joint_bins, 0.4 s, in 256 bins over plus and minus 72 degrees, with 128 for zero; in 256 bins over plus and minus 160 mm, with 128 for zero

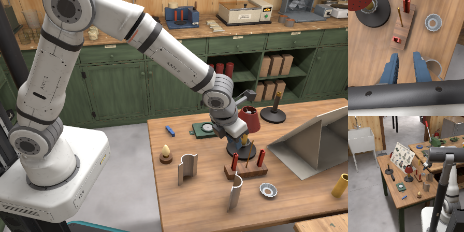R joints -11 24 106 20 31 -48, 623 153 204, 30 24 -92, 68 -73 3, 24. Torso joints 560. Base. Camera 571 -443 735, -18 78 -60, 98 22 -1

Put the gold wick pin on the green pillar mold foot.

128 129 127 129 129 126 55 128 128 128 128
